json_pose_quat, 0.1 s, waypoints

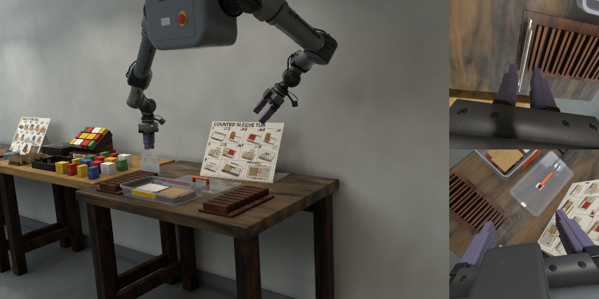R 389 71 1141, -39 56 -74, 53 79 32, 94. L 233 704 971, -7 -1 -100, -99 -14 7, 22. Base. Camera -1108 -1337 1398, 66 73 -19, 73 -68 -6
{"right": {"position": [0.389, 0.071, 1.141], "rotation": [0.272, -0.219, -0.905, -0.242], "gripper": 0.094}, "left": {"position": [0.233, 0.704, 0.971], "rotation": [0.024, 0.754, -0.656, -0.022], "gripper": 0.022}, "base": [0.000, 0.000, 0.000]}

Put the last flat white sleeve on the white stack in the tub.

{"right": {"position": [0.390, 0.071, 1.142]}, "left": {"position": [0.232, 0.703, 0.972], "rotation": [0.023, 0.754, -0.656, -0.022]}}
